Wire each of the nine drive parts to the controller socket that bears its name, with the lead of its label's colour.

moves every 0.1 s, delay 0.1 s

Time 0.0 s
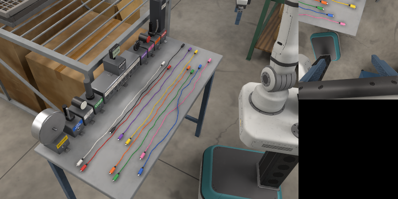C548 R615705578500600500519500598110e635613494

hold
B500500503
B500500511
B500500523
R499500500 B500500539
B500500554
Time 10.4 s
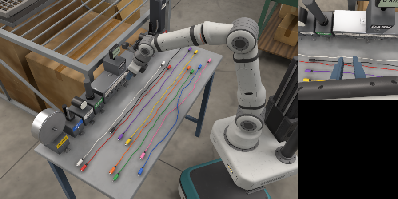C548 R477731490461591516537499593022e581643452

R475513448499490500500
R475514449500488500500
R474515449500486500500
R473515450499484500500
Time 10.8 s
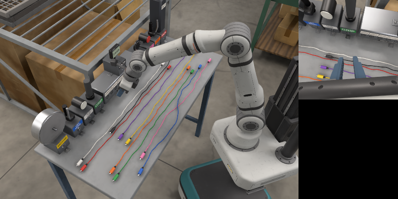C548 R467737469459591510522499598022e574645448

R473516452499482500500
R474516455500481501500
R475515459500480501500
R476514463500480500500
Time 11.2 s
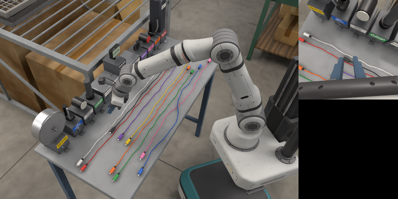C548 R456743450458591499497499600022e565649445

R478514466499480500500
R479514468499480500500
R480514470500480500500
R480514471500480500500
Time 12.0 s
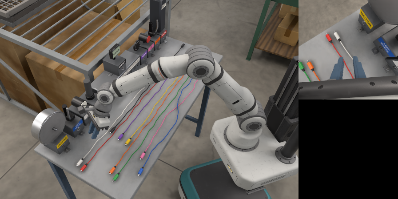C548 R439754424466591477444500583022e545663439

R481514471499481500500
R481514471500481501500
R482517473500481501500
R484520476500482500500
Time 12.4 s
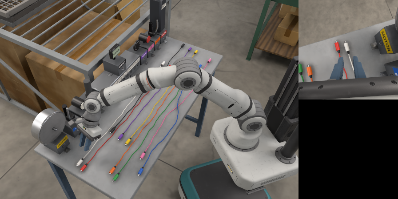C548 R431760412473591468424500564022e535673436

R489521482500487500500
R493517488500491500500
R498510495
R499504498
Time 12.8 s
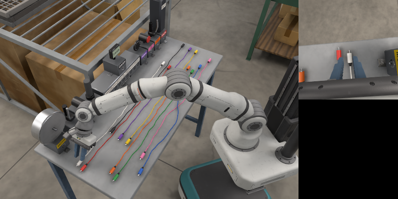C548 R427768405479591464413500550022e527684433

hold
hold
R498505500
R497511499
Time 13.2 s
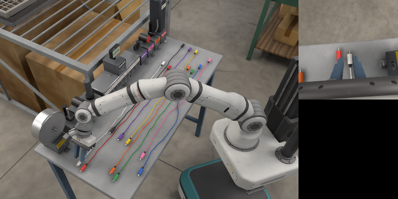C548 R426769405479591464413500550022e526685433

R496514499
R497513499
R499510500
R500509500
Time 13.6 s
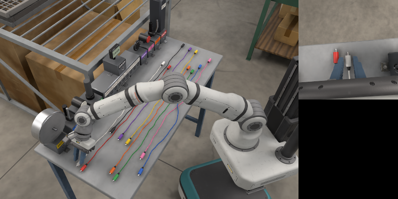C548 R425774404479591464413500550022e524688433

R500509500
R500508500
R500505500
hold
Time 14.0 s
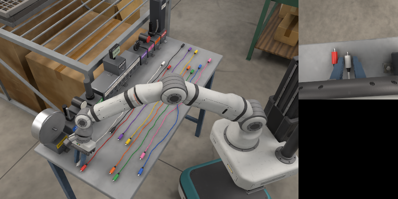C548 R425777404479591464414500550022e523690433

hold
R500501500500500500478
hold
hold
hold
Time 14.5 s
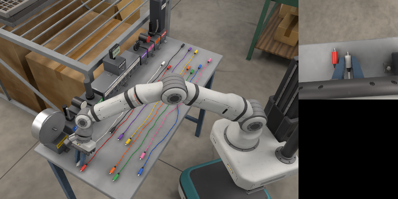C548 R425777404479591464414500550013e523690433

hold
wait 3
R500492501500503500500
R500481501500507500500
R501466502500512500500
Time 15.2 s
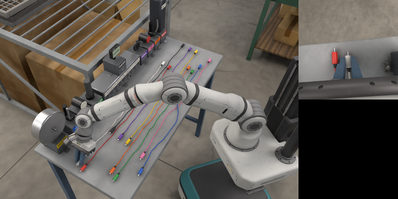C548 R425775405478591464415500553012e523689433

R503459504500515500500
R505459509500518500500
R507465514500519500500
R509473518500519500500
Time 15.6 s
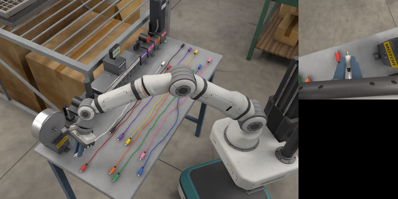C548 R426760407471591470429500570012e530679433

R510480520500519500500
R511487522500520500500
R511493523500520500500
R510499525500520500500
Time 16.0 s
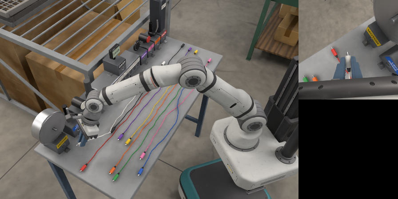C548 R431753415463591479451500587012e538670434

R510502526500519500500
R510505527500519500500
R510506526500520500500
R510509526500520500500
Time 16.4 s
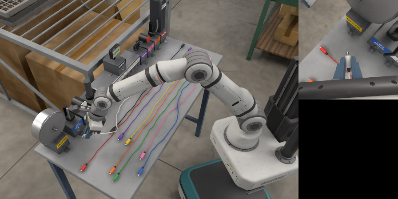C548 R435754426459591490476500597012e543665437

R510510527500520500500
R510511528500519500500
R510511528500519500500
R511512527500520500500
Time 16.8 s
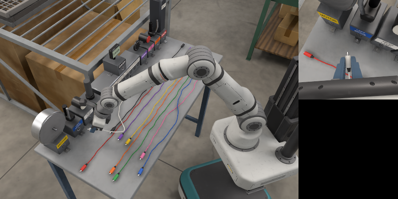C548 R438758437458591501504500600012e545663438

R511512527500520500500
R509513527500520500500
R505514527500519500500
R500517525500517499500
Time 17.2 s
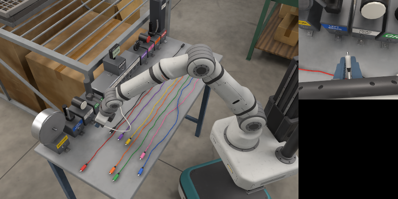C548 R442763448459590513531501595012e545662440

R494517521500515500500
R489516515500511500500
R488513510500507500500
R493508506
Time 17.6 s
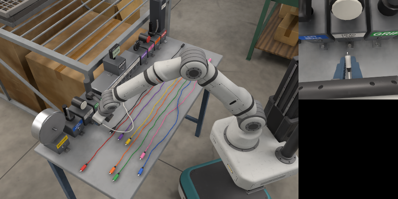C548 R439770456463591520548500588012e540667442

hold
R500499500
hold
hold
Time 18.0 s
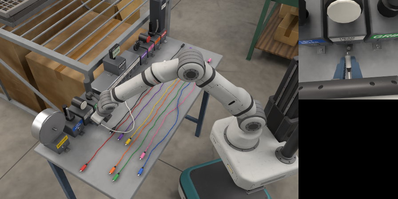C548 R438771457463591521550500587012e538669443

R496499503
R492499506500500499500
R491499508
R491499507
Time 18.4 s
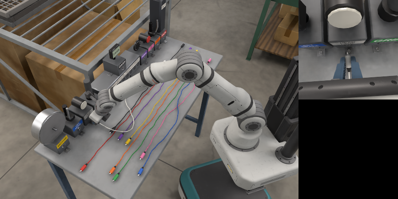C548 R436771458464591521550500587012e537670443

R493499506
R494500504500501500500
R495500504
R495499503
